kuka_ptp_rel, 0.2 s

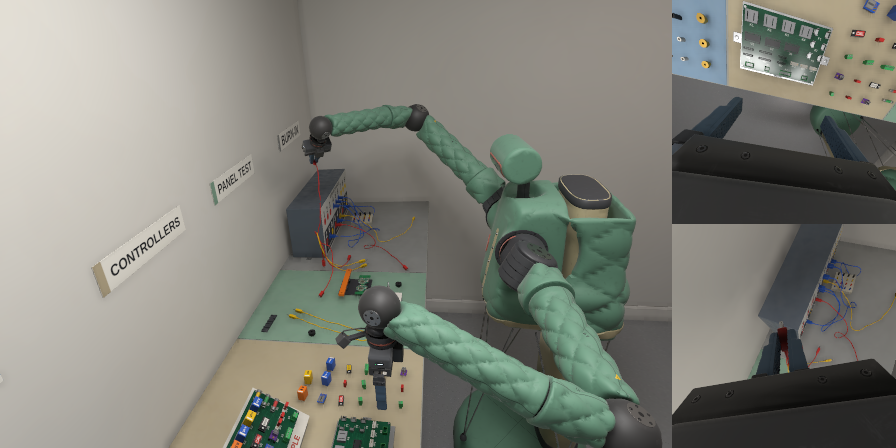R joints 134 34 -113 90 85 -104 100, 841 -265 513, 36 -55 -75, -84 -55 0, 12. L joints 116 103 -92 116 -85 113 -165, 456 699 255, 0 0 -100, 0 -100 0, 110. Torso joints 572. Base. Camera 342 1438 987, 23 -89 -40, -97 -20 -10

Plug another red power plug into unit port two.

R: PTP_REL {A1 2.12, A2 0.09, A3 0.74, A4 -1.97, A5 -1.09, A6 0.29, A7 -6.13}
R: GRIP(0.0)
L: PTP_REL {A1 -0.07, A2 0.03, A3 -0.11, A4 0.03, A5 -0.07, A6 -0.15, A7 -0.02}
SET_torso({t1 1.4})
